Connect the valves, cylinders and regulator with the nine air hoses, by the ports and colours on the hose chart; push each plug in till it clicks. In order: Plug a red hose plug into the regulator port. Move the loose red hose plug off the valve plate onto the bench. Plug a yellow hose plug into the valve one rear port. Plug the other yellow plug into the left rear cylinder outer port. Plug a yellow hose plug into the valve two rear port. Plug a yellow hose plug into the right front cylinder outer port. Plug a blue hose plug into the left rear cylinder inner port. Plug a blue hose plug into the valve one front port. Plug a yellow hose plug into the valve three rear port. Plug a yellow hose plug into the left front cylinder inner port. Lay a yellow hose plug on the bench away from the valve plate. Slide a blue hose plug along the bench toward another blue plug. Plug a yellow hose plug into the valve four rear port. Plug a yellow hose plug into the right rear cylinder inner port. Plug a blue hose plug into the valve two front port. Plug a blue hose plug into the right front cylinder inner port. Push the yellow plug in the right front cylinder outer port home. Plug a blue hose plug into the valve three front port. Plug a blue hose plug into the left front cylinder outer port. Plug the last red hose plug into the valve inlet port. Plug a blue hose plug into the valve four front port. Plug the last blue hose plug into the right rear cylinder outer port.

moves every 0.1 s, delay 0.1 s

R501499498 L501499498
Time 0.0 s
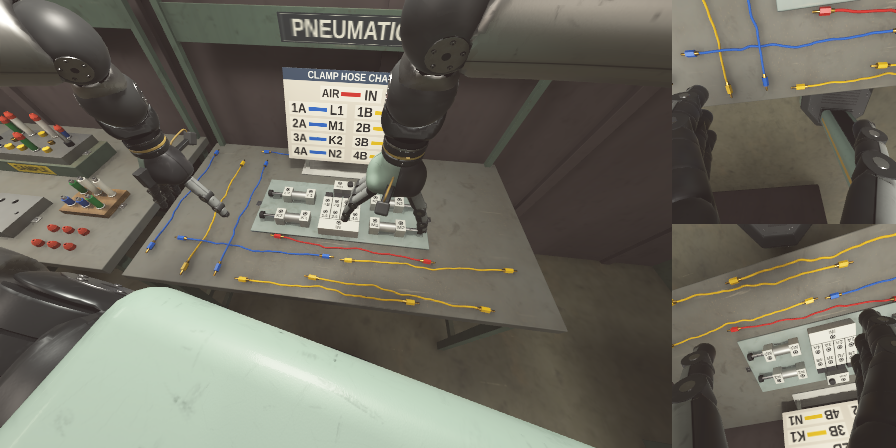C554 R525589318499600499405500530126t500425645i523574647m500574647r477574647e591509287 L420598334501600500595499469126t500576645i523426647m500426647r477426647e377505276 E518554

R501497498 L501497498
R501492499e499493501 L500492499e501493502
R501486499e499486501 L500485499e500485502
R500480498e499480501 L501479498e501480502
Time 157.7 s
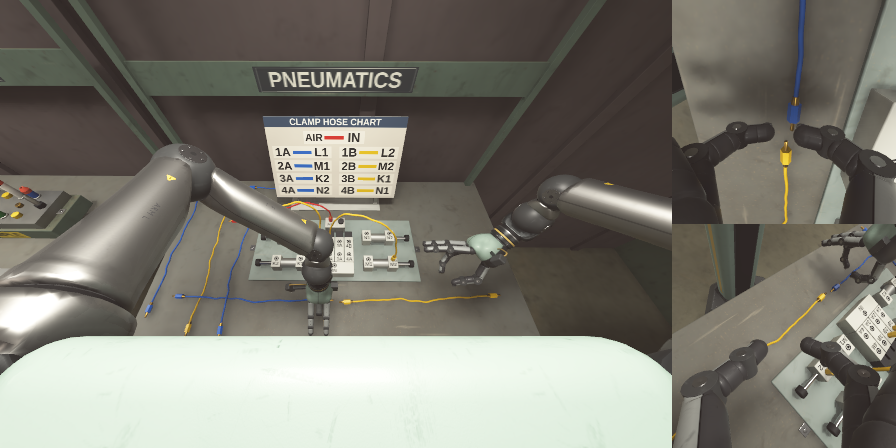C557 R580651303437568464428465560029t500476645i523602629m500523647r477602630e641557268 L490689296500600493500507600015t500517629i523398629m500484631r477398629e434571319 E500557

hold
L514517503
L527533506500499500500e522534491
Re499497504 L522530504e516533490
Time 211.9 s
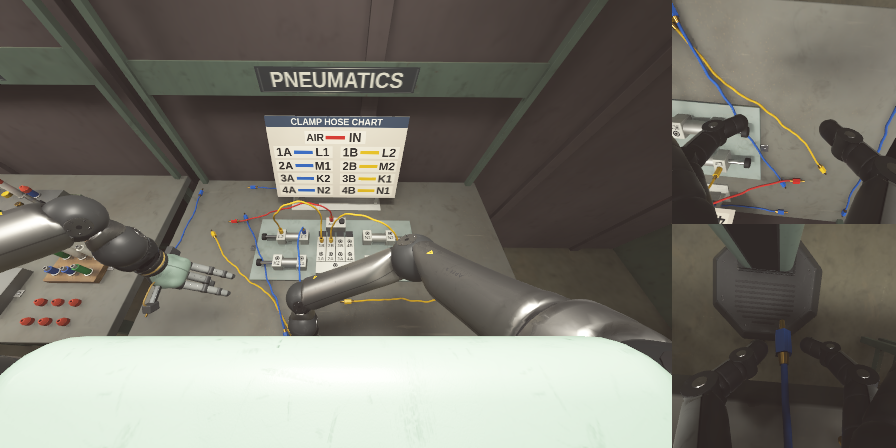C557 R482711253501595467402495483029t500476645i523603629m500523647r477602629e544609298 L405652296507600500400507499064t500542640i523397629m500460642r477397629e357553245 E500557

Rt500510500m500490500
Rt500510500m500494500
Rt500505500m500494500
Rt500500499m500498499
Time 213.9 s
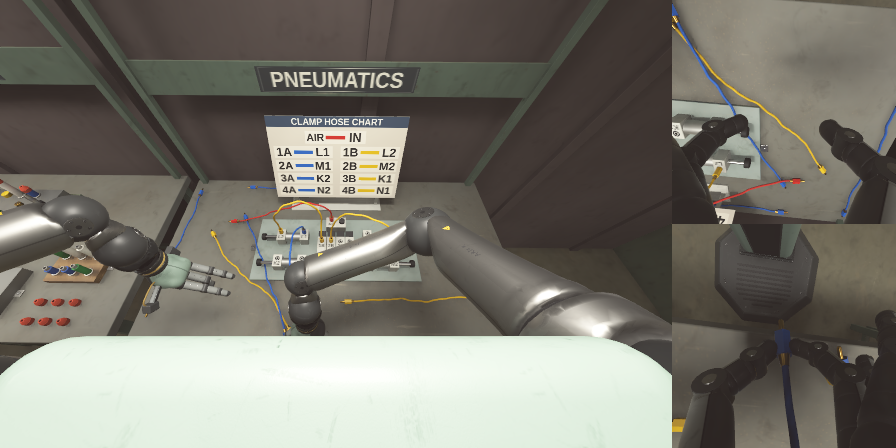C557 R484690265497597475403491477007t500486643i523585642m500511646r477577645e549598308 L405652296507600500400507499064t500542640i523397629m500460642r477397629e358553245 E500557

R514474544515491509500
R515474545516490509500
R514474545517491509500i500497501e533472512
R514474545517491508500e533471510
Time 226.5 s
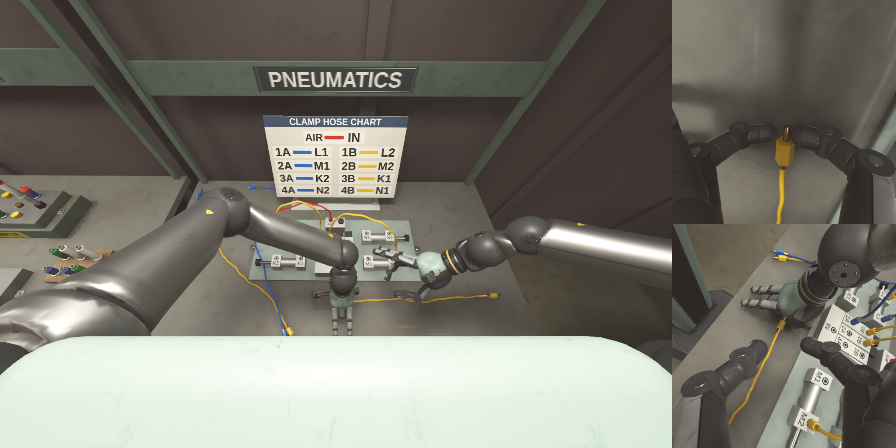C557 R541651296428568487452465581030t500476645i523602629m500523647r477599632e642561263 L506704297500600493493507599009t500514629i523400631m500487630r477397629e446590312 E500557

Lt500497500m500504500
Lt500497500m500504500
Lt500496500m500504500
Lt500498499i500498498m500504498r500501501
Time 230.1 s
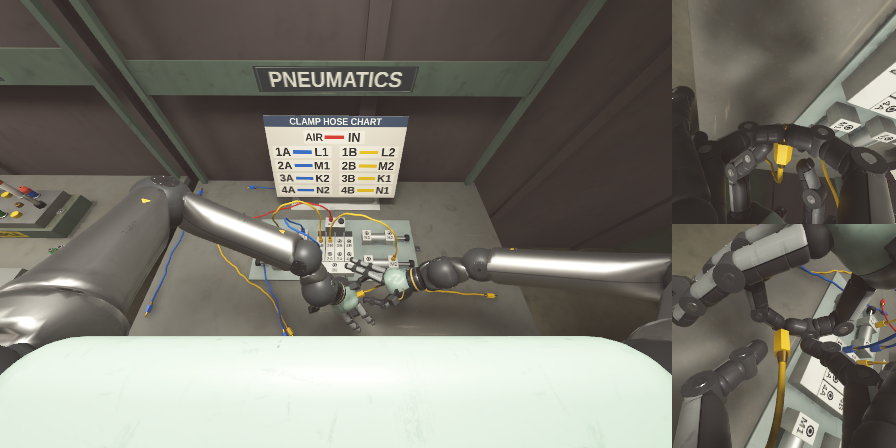C557 R522669296422562496452444567030t500476645i523602629m500523647r477599632e634577275 L516672294540591515465500594000t500509628i523417643m500493630r477419643e420583313 E500557

hold
hold
Rt500501500m500498500r500504497 Li500502501r500502501
Rt500504500m500495500
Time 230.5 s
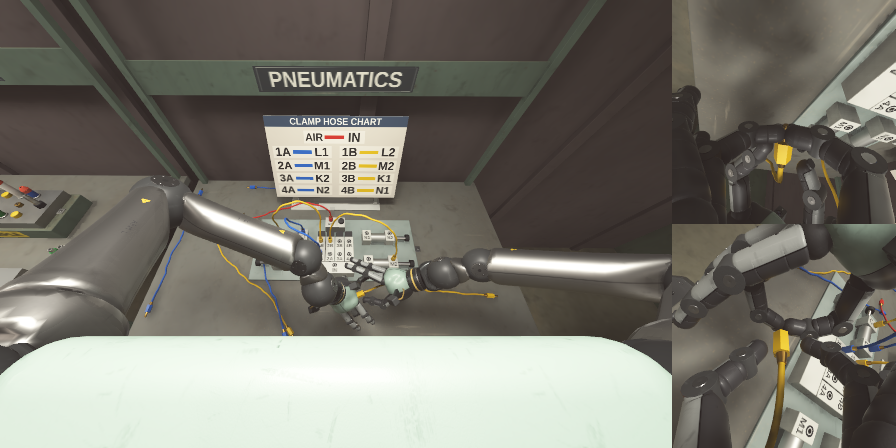C557 R522668296422562496452444567030t500476645i523602629m500523647r477599632e634577275 L516672294540591515465500594000t500509628i523421644m500493630r477420644e420583313 E500557

Rt500508500m500492500
Rt500510500
Rt500505500m500494500
Rt500501500m500494500
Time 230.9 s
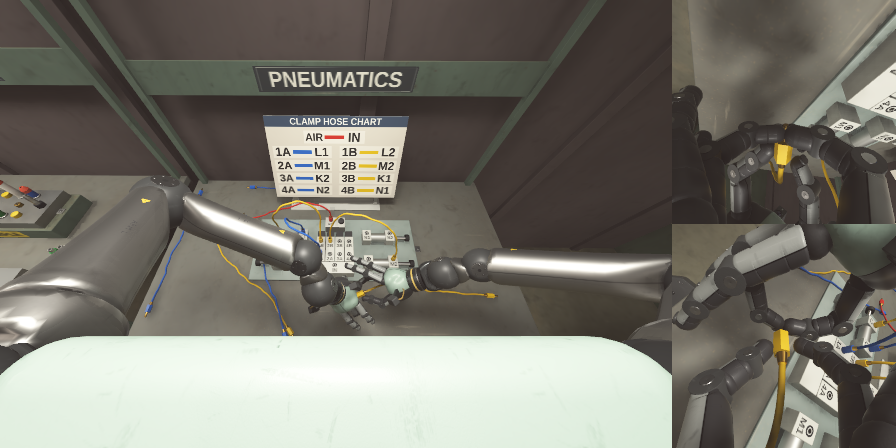C557 R522669295422562496452444567016t500482645i523602629m500516647r477602629e634577275 L516672294540591515465500594000t500509628i523422645m500493630r477422645e420583313 E500557

Rt500506497i500499501m500490496r500499501
Rt500516492i500496504m500477487r500496503
Rt500526486i500494505m500466477r500494505
Rt500528484i500494505m500463474r500494505
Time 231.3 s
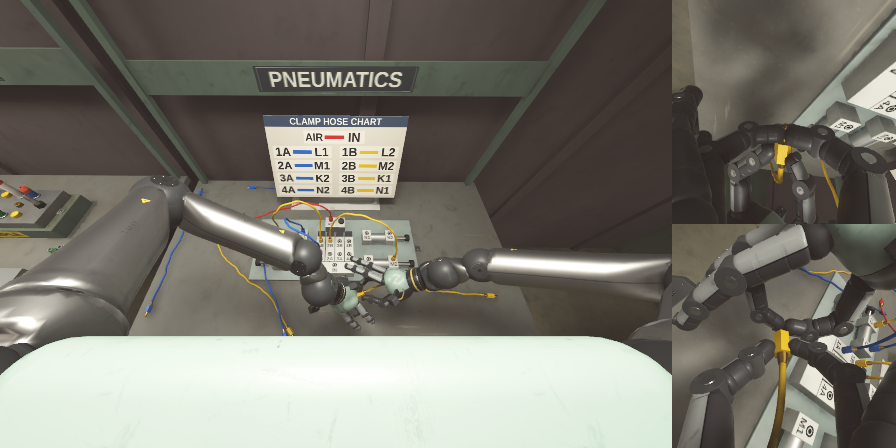C557 R522669295422562496452444567009t500484644i523601631m500511645r477600631e634577275 L516672294540591515465500594000t500509628i523422645m500493630r477422645e420583313 E500557

Rt500529483i500494505m500461471r500494505
R500499499t500529483i500494505m500460471r500494505
Ri500493505r500493505
Rr500494504 Lt500485489m500524479
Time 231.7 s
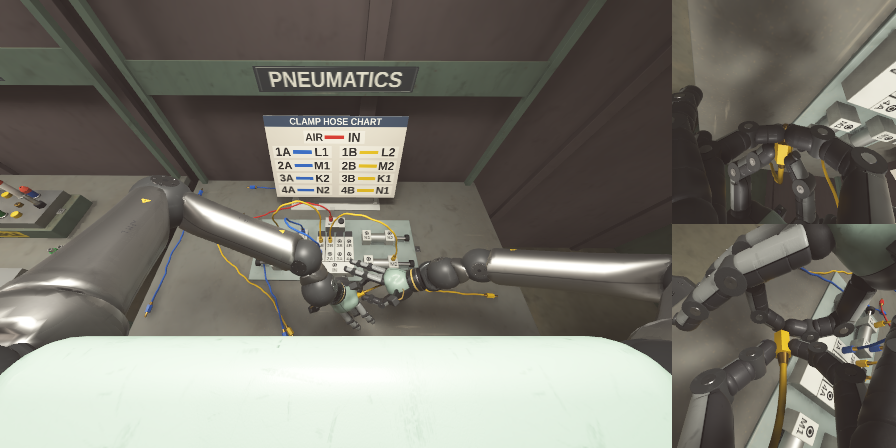C557 R522669295422562496452444567008t500485643i523593637m500510645r477593637e634577275 L516672294540591515465500594000t500509628i523422645m500493630r477422645e420583313 E500557

Lt500493496m500512493
Ri500496502r500496502 Lt500501500m500501500
Ri500496503r500496502 Lm500499500
Ri500495503r500496502 Lt500501500
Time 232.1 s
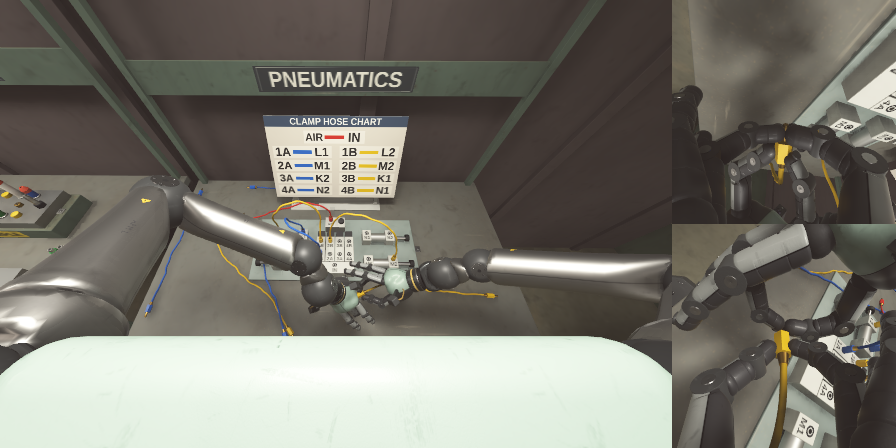C557 R522669295422562496452444568008t500485643i523587641m500511645r477587641e634577275 L516672294540591515465500594000t500510629i523422645m500493631r477422645e420583313 E500557

Rr500495502 Lt500501500m500499500
Ri500501499r500495502 Lt500503500m500498500
Ri500500499r500495502 Lt500507500i500494497m500492500r500494497
Ri500499500r500496502 Lt500508500i500486492m500490500r500486492
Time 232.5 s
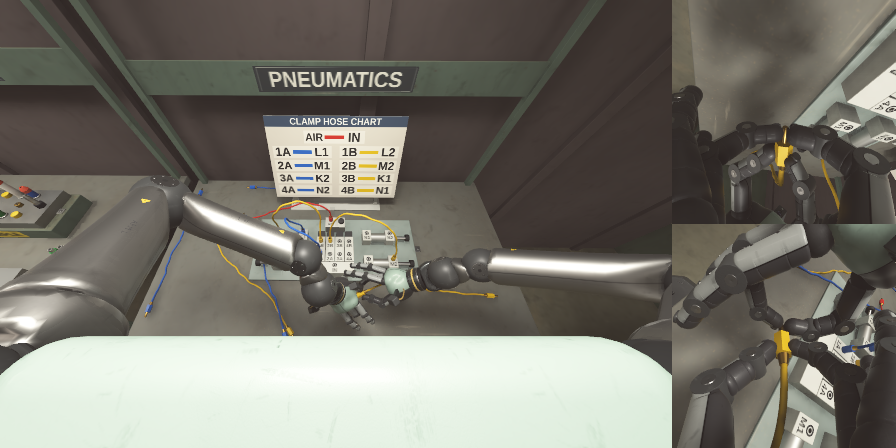C557 R522669296422562496452444567007t500485643i523585642m500511645r477580644e634577275 L516672294540591515465500594005t500513629i523421645m500490630r477421645e420583313 E500557

Ri500497502 Lt500505500i500484491m500493500r500484490
Ri500495502 Lt500501500i500485490m500498500r500484490
Li500489492r500488491
Ri500498501 Li500495496
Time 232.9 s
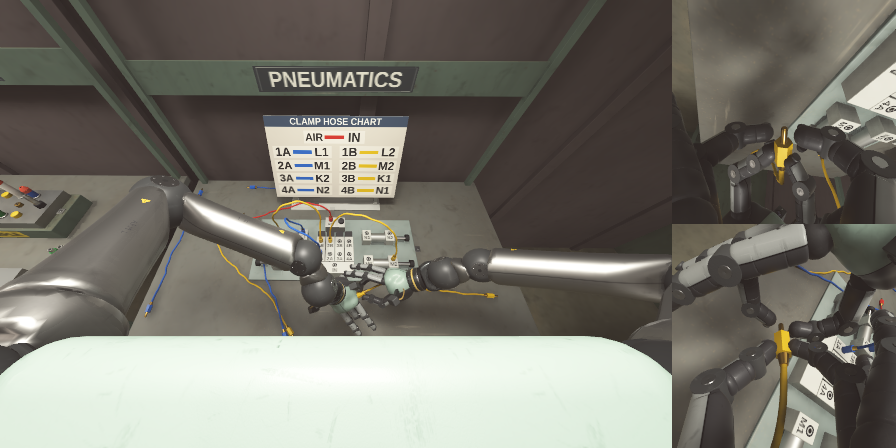C557 R522668295422562496452444567007t500485643i523580644m500511645r477578645e634577275 L516672294540591515465500594016t500517629i523403635m500484630r477403634e420583313 E500557

Ri500498501 Li500496497r500497497
Li500496497r500498498
L492500497500500501500
L482501494
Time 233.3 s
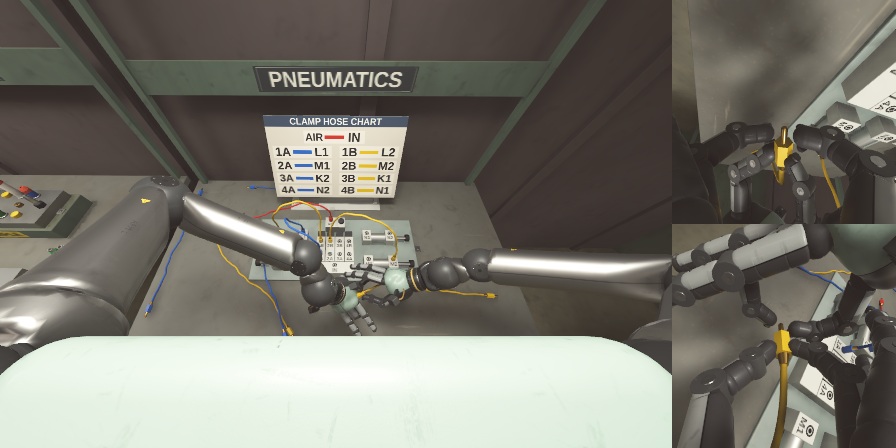C557 R522669295422562496452444567007t500485643i523578645m500511645r477577645e634577275 L516672294540591515465500594015t500517629i523399631m500484630r477402633e420583313 E500557

R500499500505496498500 L472500493499500503500r500495495
R500498501511492496500 L463499494498500507500
R497499500518487494500 L455497496496500511500
R492502498523483492500 L448495496495500513500e488476503
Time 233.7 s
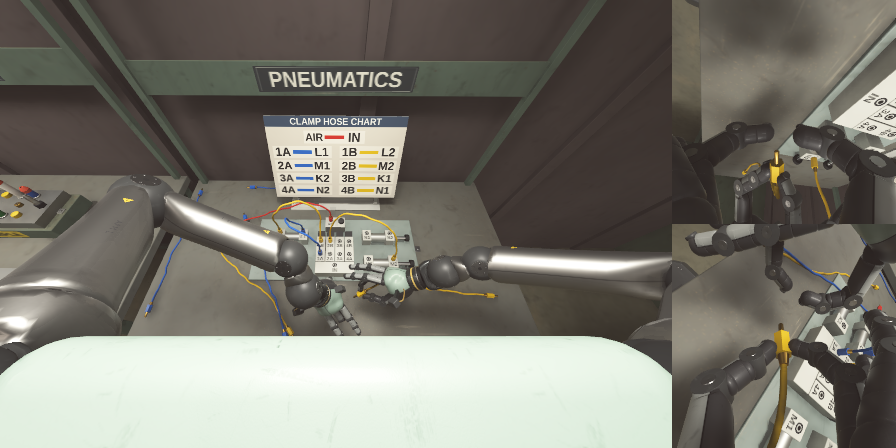C557 R523668296424565497445439557007t500485643i523578645m500511645r477577645e634576275 L503673292533594512465500594015t500517629i523398629m500484630r477402634e414581311 E500557

R489503498524480491500 L444494497495500515500
R488504498524479491500e488501520 L443495497495500516500
R488504497523478491500 L444495496495499516500
R488504497522478490500 L445495496495499515500
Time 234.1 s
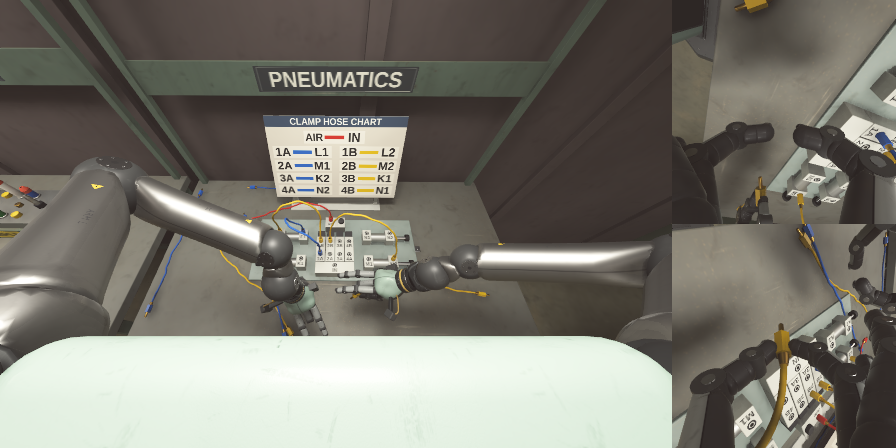C557 R519670295433575500426434514007t500485643i523578645m500511645r477577645e631576281 L479671290512599505466500594015t500517629i523398629m500484630r477402633e407571312 E500557

R488504497521477490500 L462496497496500511500
R488504497520477490500
R489504498520476490500
R489503498519475490500e476500526
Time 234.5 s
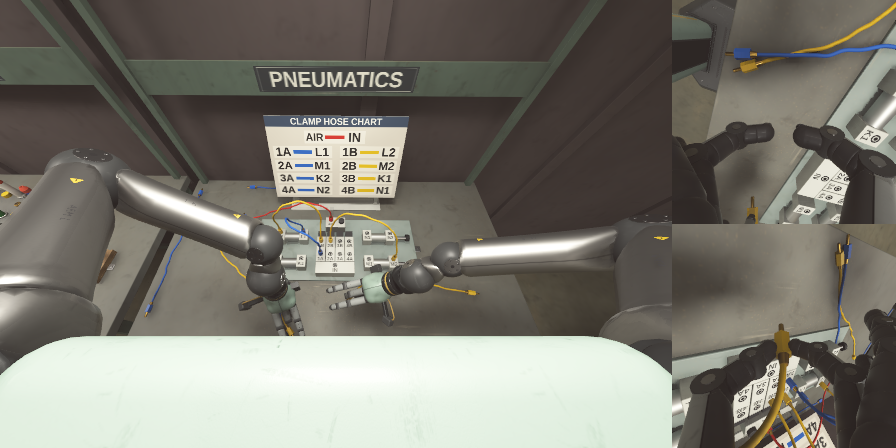C557 R514673295444583503421448467007t500485643i523578645m500511645r477577645e624578290 L466670289501600500465500594015t500517629i523398629m500484630r477402633e404567311 E500557

R489504497518475489500e472499528
R489504497517475489500e469498528 L499500499
R488504497515474489500e467499527
R488504498515473488500t500530483m500459469e463499527
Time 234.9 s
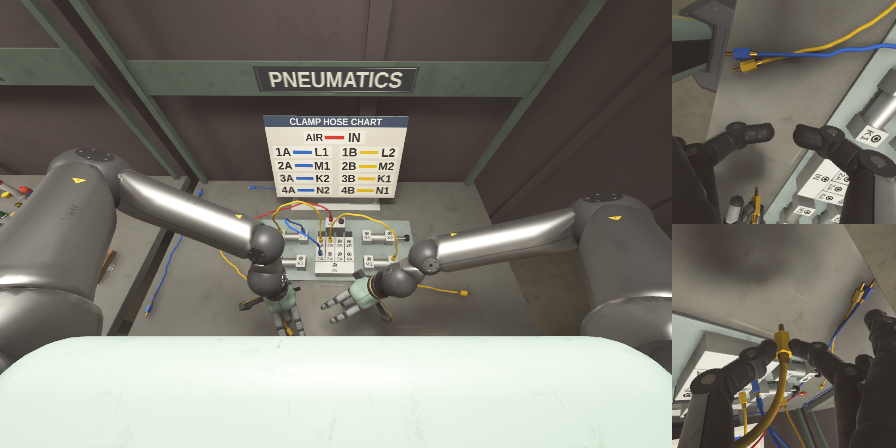C557 R510675294455589507436473428007t500485643i523578645m500511645r477577645e613578300 L466670289500600500465500594015t500517629i523398629m500484630r477402633e404567311 E500557

R490504506513476489500e463494526
R493503516512478490500
R497501528507485493500
R501500539503493497500
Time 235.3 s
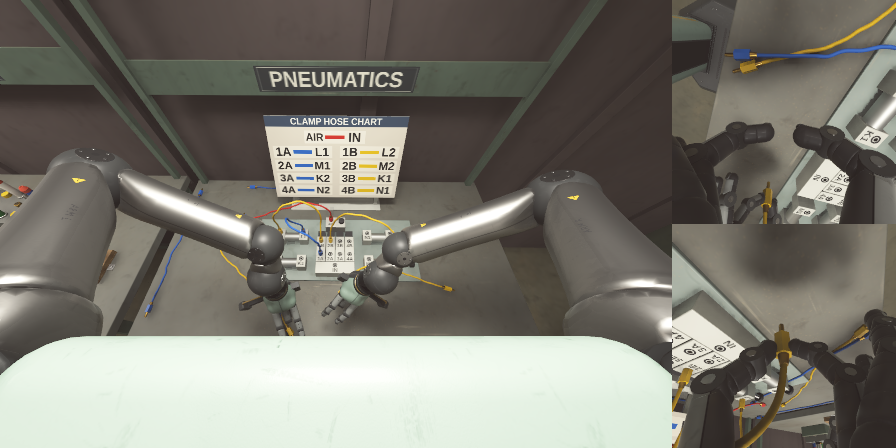C557 R506677301467594510465498406007t500486643i523578645m500511645r477577645e597575312 L466670289500600500465500594015t500517629i523398629m500484630r477402633e405567311 E500557

R504499543
R506499543
R505498544500501500500e498488504
R505498544e495489505
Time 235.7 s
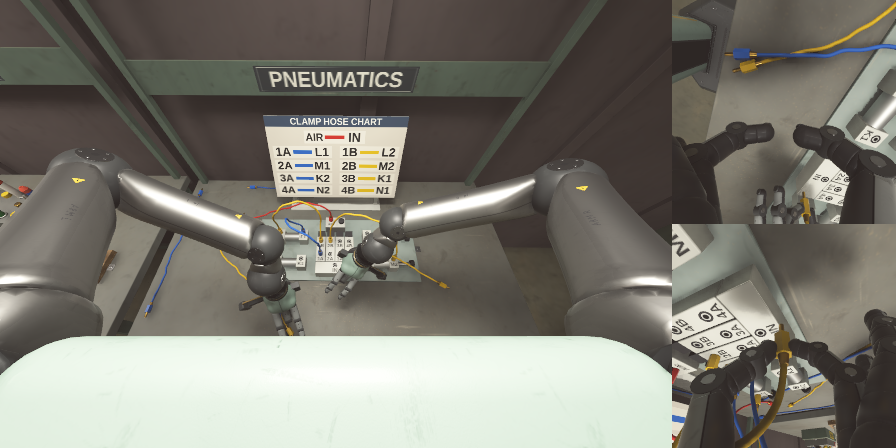C557 R507677318467594510467498406007t500486643i523578645m500511645r477577645e597572313 L466670288500600500465500594015t500517629i523398629m500484630r477402633e404567311 E500557

R504498545e494492505
R504500543e492495505
R503499544
R501501542
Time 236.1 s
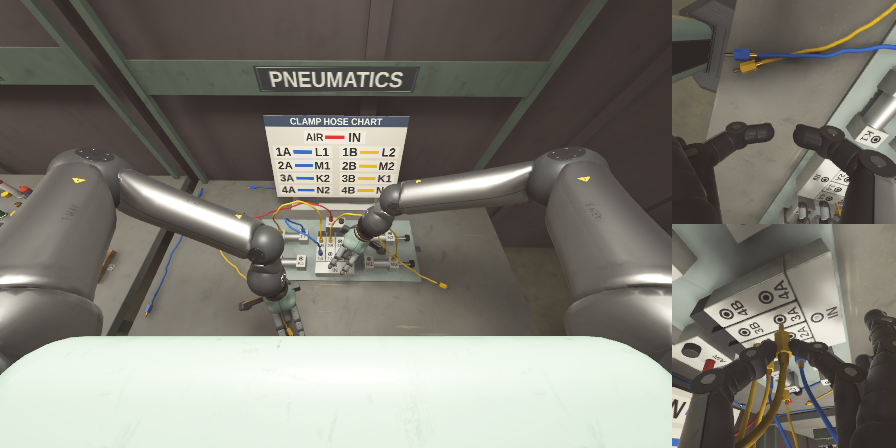C557 R509677337467594510466498406007t500486643i523578645m500511645r477577645e595568315 L466670288500600500465500594015t500517629i523398629m500484630r477402633e404567311 E500557

R495505531
R489509518
R490507508
hold
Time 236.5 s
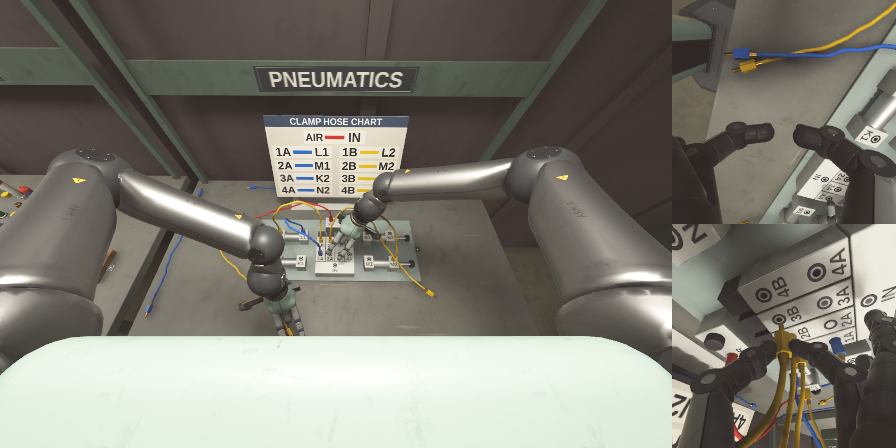C557 R506680350467594510466498406007t500486643i523578645m500511645r477577645e588569317 L466670288500600500465500594015t500517629i523398629m500484630r477402633e404567311 E500557

hold
hold
hold
hold
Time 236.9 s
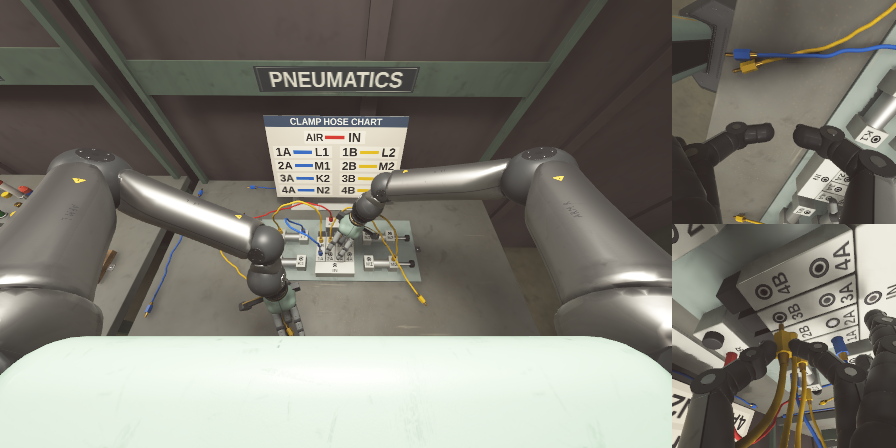C557 R506680350467594510466499406007t500486643i523578645m500511645r477577645e587570317 L466670288500600500465500594015t500517629i523398629m500484630r477402633e404567311 E500557

hold
R501499499 L501500499
hold
hold
L500499499
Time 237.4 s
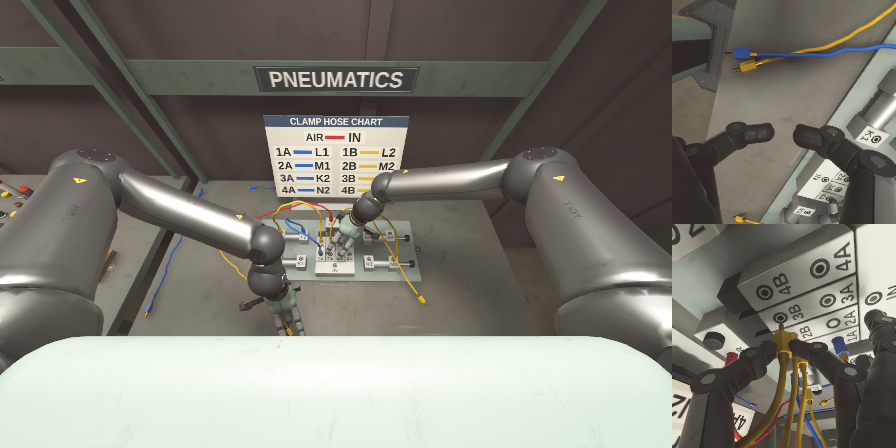C557 R506680350467594510466499406007t500486643i523578645m500511645r477577645e587570317 L467670288500600500465500594015t500517629i523398629m500484630r477402633e405567311 E500557

hold
hold
hold
hold
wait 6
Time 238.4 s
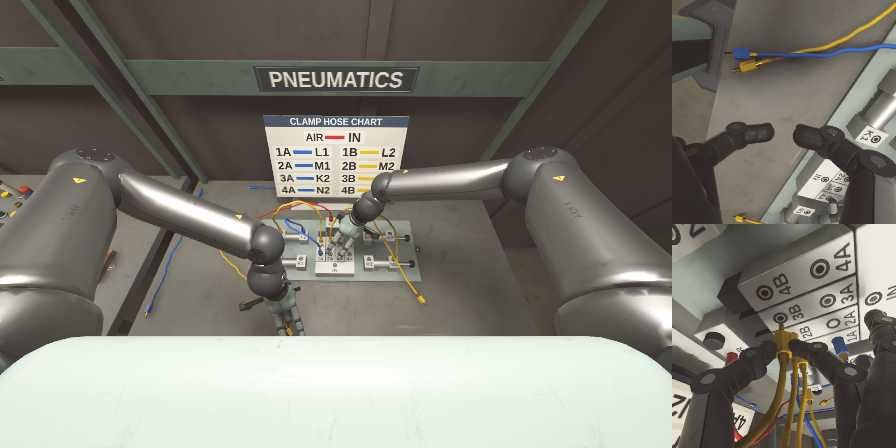C557 R506680350467594510466499406007t500486643i523578645m500511645r477577645e587570317 L467670288500600500465500594015t500517629i523398629m500484630r477402633e405567311 E500557

hold
hold
hold
hold
hold
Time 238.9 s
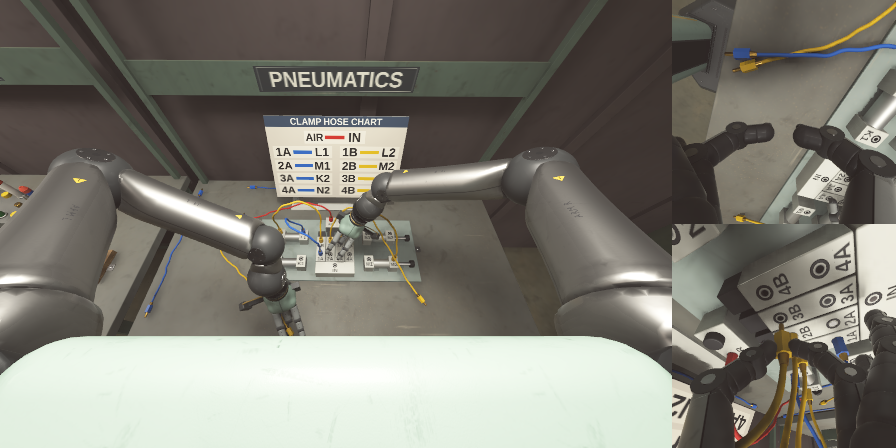C557 R506680350467594510466499406007t500486643i523578645m500511645r477577645e587570317 L467670288500600500465500594015t500517629i523398629m500484630r477402633e405567311 E500557

hold
hold
hold
hold
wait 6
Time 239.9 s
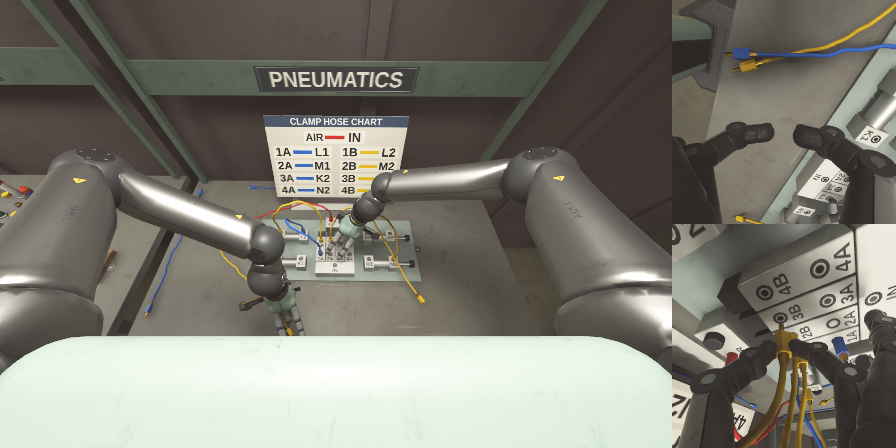C557 R506680350467594510466499406007t500486643i523578645m500511645r477577645e587570317 L467670288500600500465500594015t500517629i523398629m500484630r477402633e405567311 E500557

hold
hold
hold
hold
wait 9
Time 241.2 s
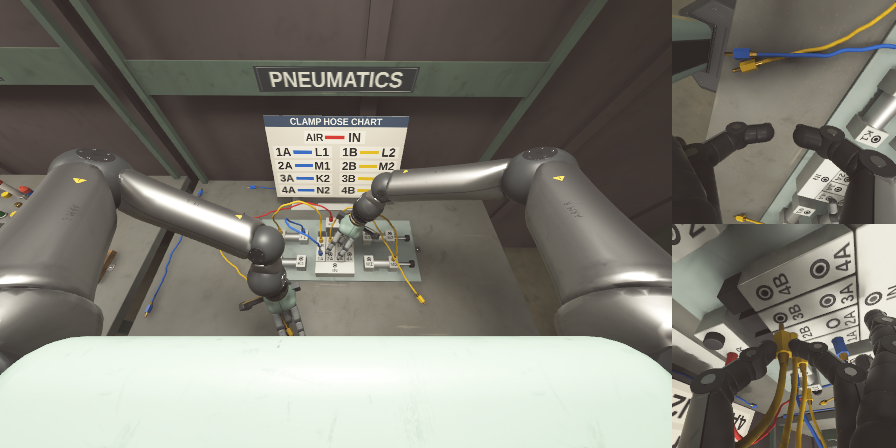C557 R506680350467594510466499406007t500486643i523578645m500511645r477577645e587570317 L467670288500600500465500594015t500517629i523398629m500484630r477402633e405567311 E500557

hold
hold
hold
hold
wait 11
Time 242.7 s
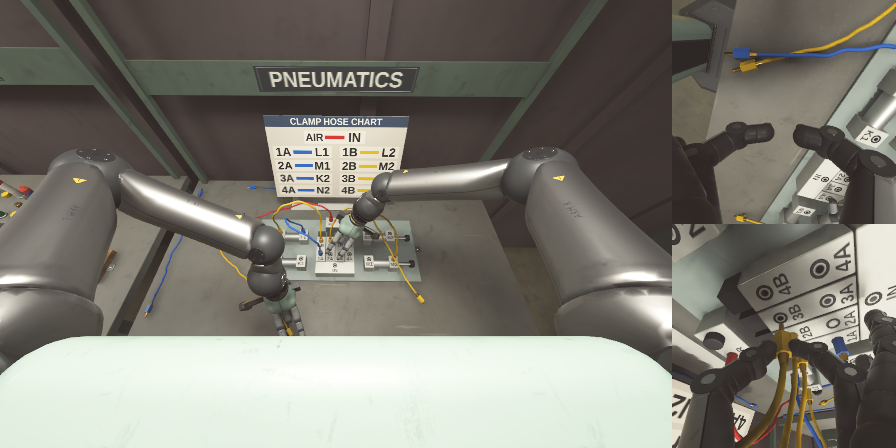C557 R506680350467594510466499406007t500486643i523578645m500511645r477577645e587570317 L467670288500600500465500594015t500517629i523398629m500484630r477402633e405567311 E500557

R500502500499500499500
R500505500498500499500
R500505500
R500503499
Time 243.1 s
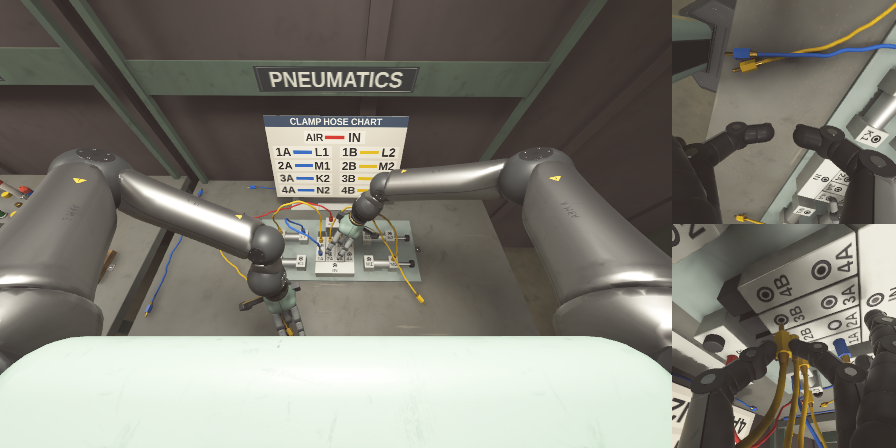C557 R506682350468594509466498406007t500486643i523578645m500511645r477577645e585570317 L467670288500600500465500594015t500517629i523398629m500484630r477402633e404567311 E500557

R500503499
R500504498
R500505498
R500504499
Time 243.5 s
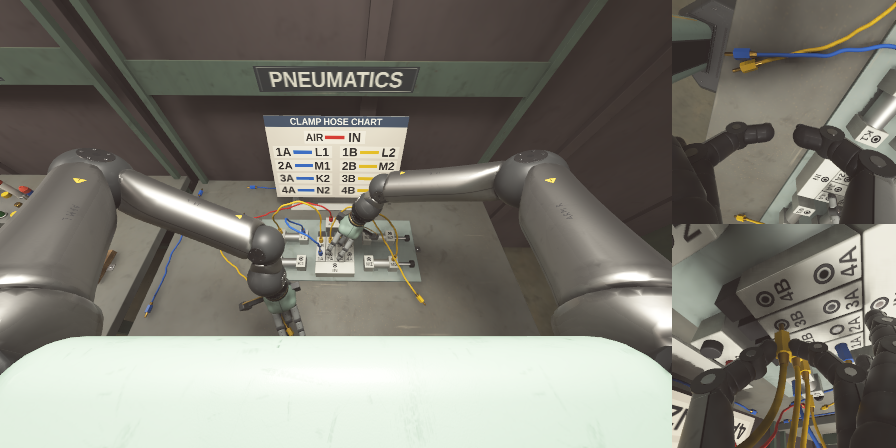C557 R506684350468594509466497406007t500486643i523578645m500511645r477577645e585571317 L467670288500600500465500594015t500517629i523398629m500484630r477402633e405567311 E500557

hold
R501502499
hold
hold
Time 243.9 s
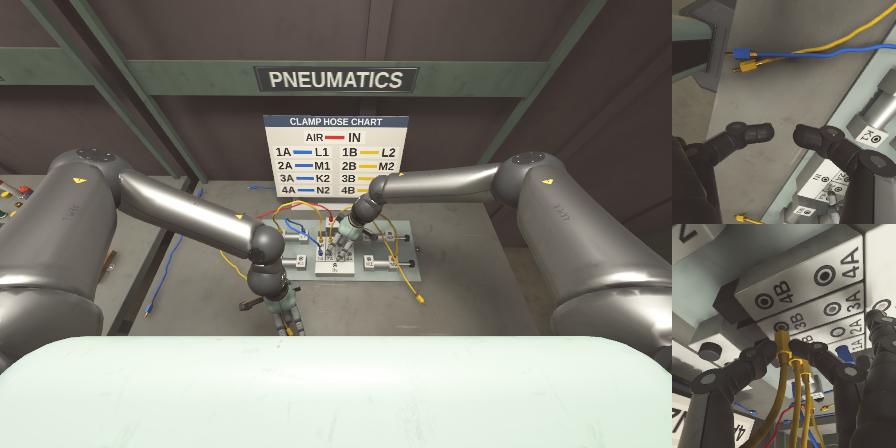C557 R506684351468594509466497406007t500486643i523578645m500511645r477577645e584572317 L467670288500600500465500594015t500517629i523398629m500484630r477402633e405567311 E500557

R501505499
R502508498
R502510498
R502510498
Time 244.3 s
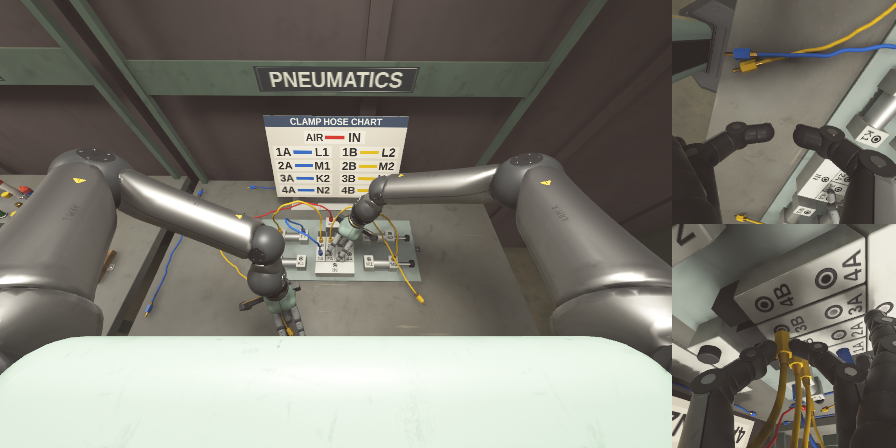C557 R506686351468594509466497406007t500486643i523578645m500511645r477577645e584573317 L467670289500600500465500594015t500517629i523398629m500484630r477402633e405567311 E500557

R502512497
R503513497
R502513497
R502509497
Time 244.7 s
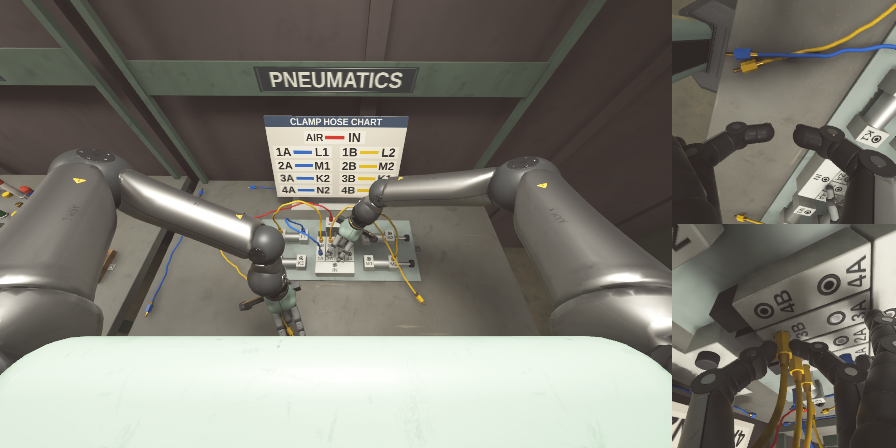C557 R506688351467594509466498406007t500486643i523578645m500511645r477577645e584574317 L467670289500600500465500594015t500517629i523398629m500484630r477402633e404567312 E500557

R502509497499500499500
hold
hold
R502506497t500526486i500502499m500462475r500503499
R501503498t500512495i500512494m500479490r500512494
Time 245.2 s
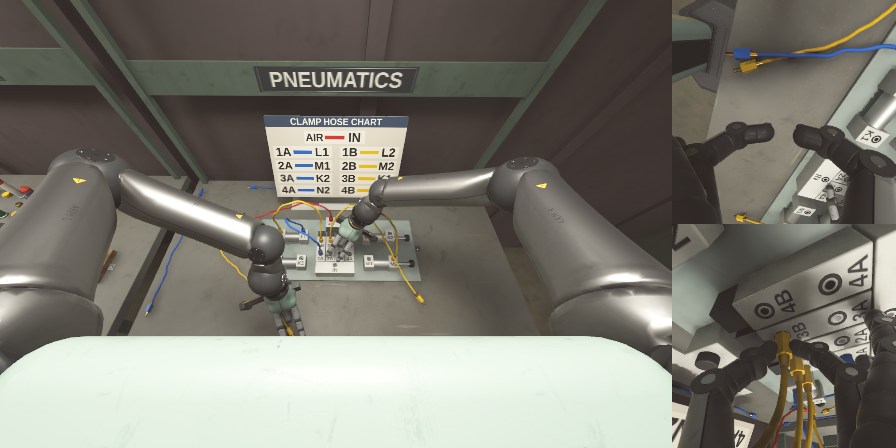C557 R506688351467594509466497406007t500486643i523578645m500511644r477577645e584574317 L467670289500600500465500594015t500517629i523398629m500484630r477402633e404567312 E500557

R501503498t500496501i500520488m500503500r500518489
R501502498t500489502i500516490m500511502r500516490
R502496498t500488502i500512491m500513502r500513491
R502488498t500490502i500509493m500511502r500509492
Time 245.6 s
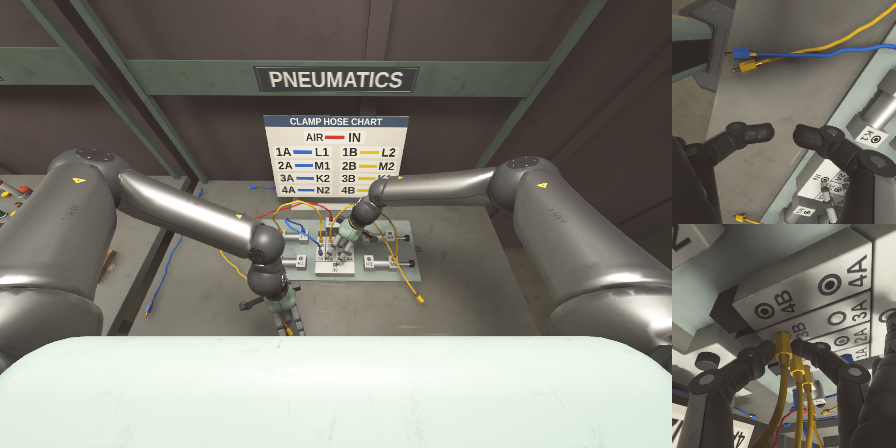C557 R506688350468594509466497406014t500483644i523594636m500515645r477593637e584574317 L467670289500600500465500594015t500517629i523398629m500484630r477402633e404567311 E500557

R506482497t500496501m500504501e508486501
R511480493t500498500r500503497
R511482483m500499500r500502498
R508487472
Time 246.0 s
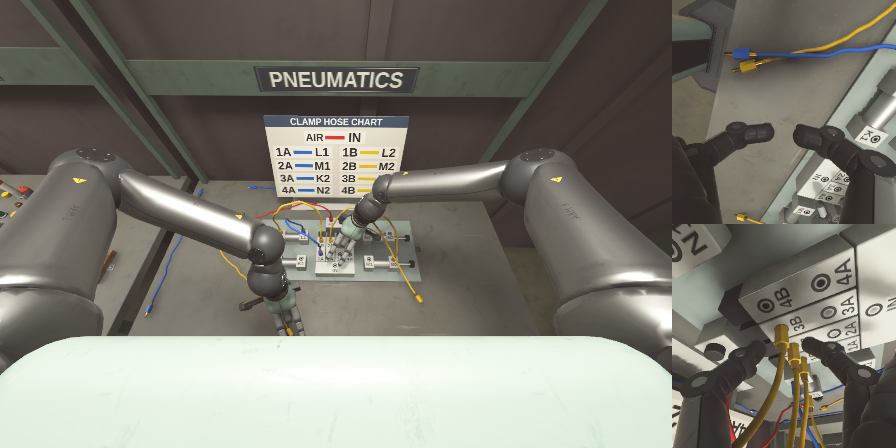C557 R509682349468594509466497406032t500474645i523602629m500524647r477599633e588570317 L467670288500600500465500594015t500517629i523398629m500484630r477402633e405567311 E500557

R503493463
R498498456t500501500
R496501453r500502498e506505496
R496500454e504504497
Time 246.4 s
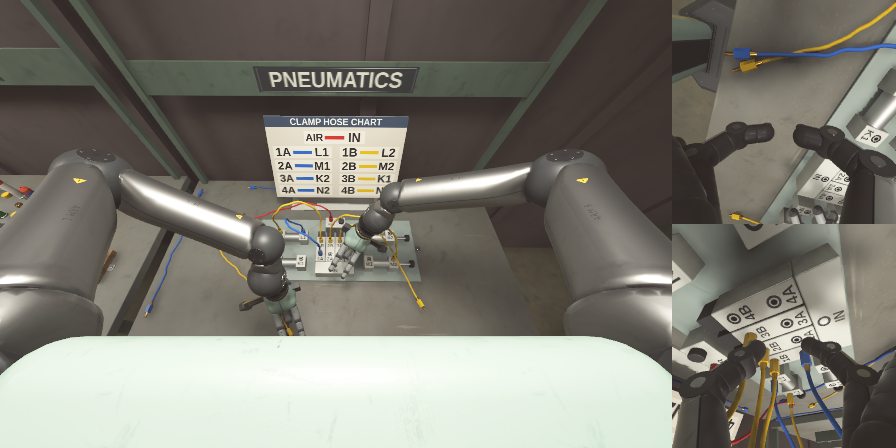C557 R510678334468594509466497406032t500474645i523603629m500524647r477598633e595569314 L466670288500600500465500594015t500517629i523398629m500484630r477402633e404567311 E500557

R495500455r500505495e503506497
R495500454r500506495e502509497
R496500454e500510497
R496500453r500503497e498512497
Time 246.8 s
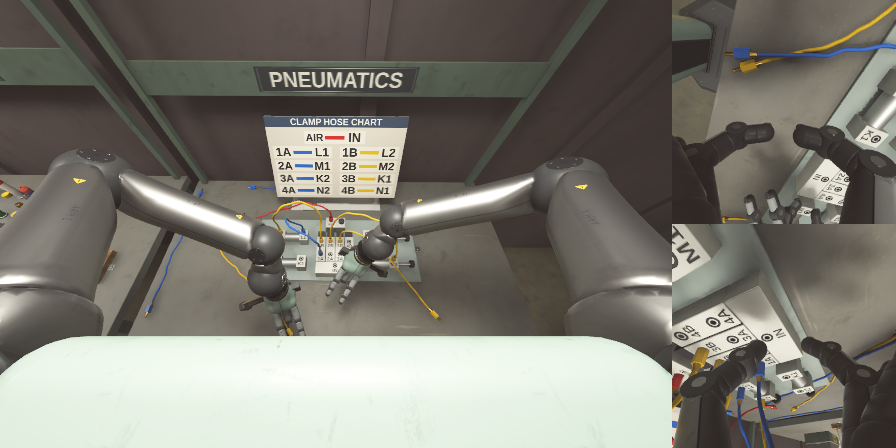C557 R508678315468594509466497406031t500475645i523603629m500524647r477598633e597571313 L467670288500600500465500594015t500517629i523398629m500484630r477402633e405567311 E500557

R496500454r500502498e496512498
R496501457e494512499
R497500473
Rr500501499
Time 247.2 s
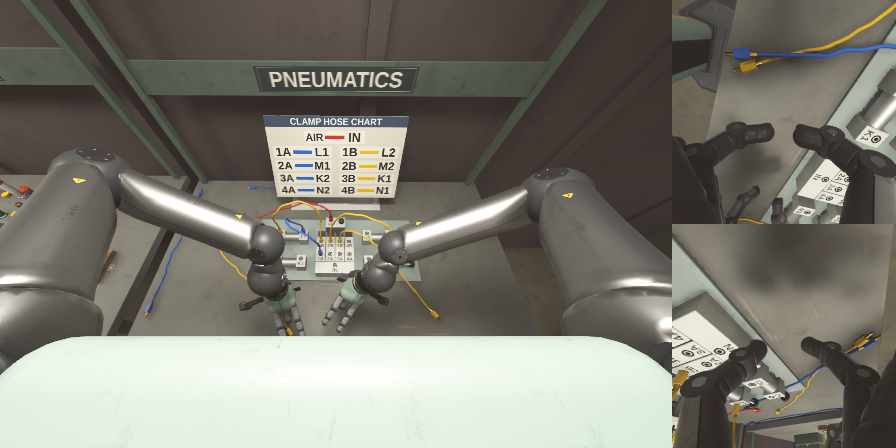C557 R507678296468594508466497406031t500475645i523603629m500524647r477602630e595576312 L466670289500600500465500594015t500517629i523398629m500484630r477402633e404567311 E500557

hold
hold
hold
hold
